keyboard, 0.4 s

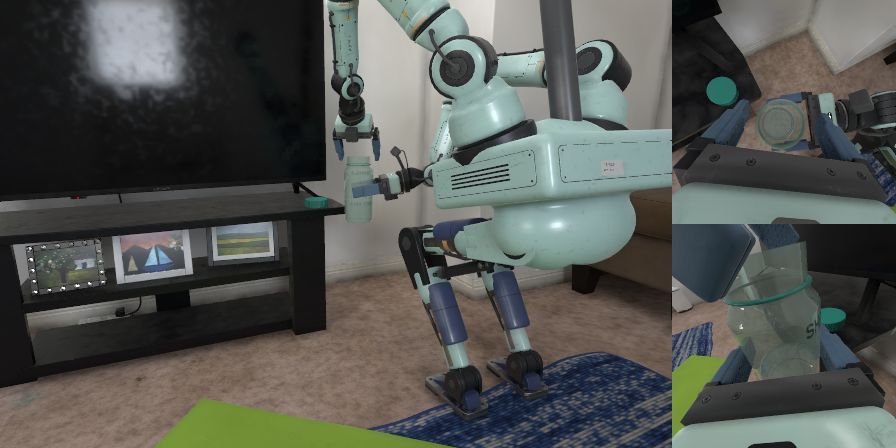R 56 193 1225, -98 18 1, 1 0 100, 85. L 65 92 1228, 16 82 55, 96 0 -28, 94. Camera 670, 0 23 97, 100 1 0

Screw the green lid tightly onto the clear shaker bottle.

R> x10 L> a21 r27 w15 k4 q2 j1
